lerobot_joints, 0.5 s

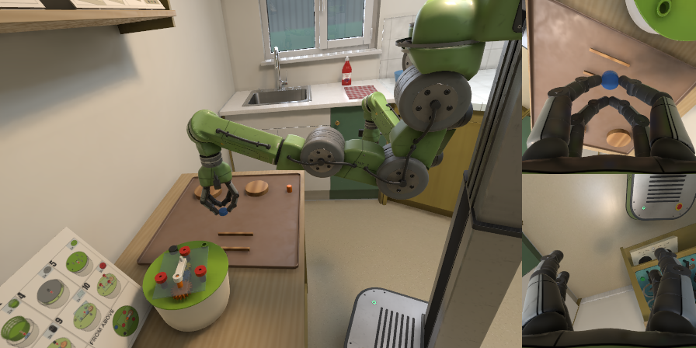R joints 48 -32 39 111 106 164 -32, 251 -385 34, 0 0 -100, 0 100 0, 126, tips 18 -74 147, 18 74 147, -18 74 147, -18 -74 147. L joints 11 11 81 17 128 138 -23, 573 287 164, 0 -1 -100, 76 65 0, 21, tips 18 20 146, 18 -17 146, -18 -5 146, -18 6 146. Torso joints 744. Base. Camera 101 813 647, 45 -74 -49, -88 -46 -12
{"right_j1.pos": 47.9, "right_j2.pos": -31.9, "right_j3.pos": 38.6, "right_j4.pos": 111.4, "right_j5.pos": 105.6, "right_j6.pos": 164.2, "right_j7.pos": -32.3, "right_grip.pos": 100, "right_thumb_x.pos": 18.4, "right_thumb_y.pos": -73.9, "right_thumb_z.pos": 146.7, "right_index_x.pos": 18.4, "right_index_y.pos": 73.7, "right_index_z.pos": 146.7, "right_middle_x.pos": -18.4, "right_middle_y.pos": 73.7, "right_middle_z.pos": 146.7, "right_ring_x.pos": -18.4, "right_ring_y.pos": -73.7, "right_ring_z.pos": 146.7, "left_j1.pos": 10.6, "left_j2.pos": 10.7, "left_j3.pos": 80.9, "left_j4.pos": 16.6, "left_j5.pos": 127.7, "left_j6.pos": 138.5, "left_j7.pos": -23.1, "left_grip.pos": 17, "left_thumb_x.pos": 18.3, "left_thumb_y.pos": 20.0, "left_thumb_z.pos": 145.9, "left_index_x.pos": 18.4, "left_index_y.pos": -17.5, "left_index_z.pos": 145.6, "left_middle_x.pos": -18.4, "left_middle_y.pos": -5.0, "left_middle_z.pos": 146.0, "left_ring_x.pos": -18.4, "left_ring_y.pos": 5.7, "left_ring_z.pos": 146.2, "t1.pos": 743.7, "forward.pos": 0.0, "left.pos": 0.0, "turn_left.pos": 0.0}

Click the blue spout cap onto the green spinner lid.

{"right_j1.pos": 47.9, "right_j2.pos": -33.0, "right_j3.pos": 40.4, "right_j4.pos": 110.2, "right_j5.pos": 107.8, "right_j6.pos": 161.9, "right_j7.pos": -30.2, "right_grip.pos": 100, "right_thumb_x.pos": 18.4, "right_thumb_y.pos": -73.8, "right_thumb_z.pos": 146.7, "right_index_x.pos": 18.4, "right_index_y.pos": 73.6, "right_index_z.pos": 146.7, "right_middle_x.pos": -18.4, "right_middle_y.pos": 73.6, "right_middle_z.pos": 146.7, "right_ring_x.pos": -18.4, "right_ring_y.pos": -73.6, "right_ring_z.pos": 146.7, "left_j1.pos": 19.9, "left_j2.pos": 20.4, "left_j3.pos": 69.1, "left_j4.pos": 17.6, "left_j5.pos": 129.1, "left_j6.pos": 136.0, "left_j7.pos": -30.7, "left_grip.pos": 5, "left_thumb_x.pos": 18.3, "left_thumb_y.pos": 9.8, "left_thumb_z.pos": 142.5, "left_index_x.pos": 18.4, "left_index_y.pos": -2.8, "left_index_z.pos": 140.4, "left_middle_x.pos": -18.4, "left_middle_y.pos": 10.6, "left_middle_z.pos": 138.1, "left_ring_x.pos": -18.4, "left_ring_y.pos": -10.5, "left_ring_z.pos": 137.8, "t1.pos": 744.0, "forward.pos": 0.1, "left.pos": -0.1, "turn_left.pos": 0.0}
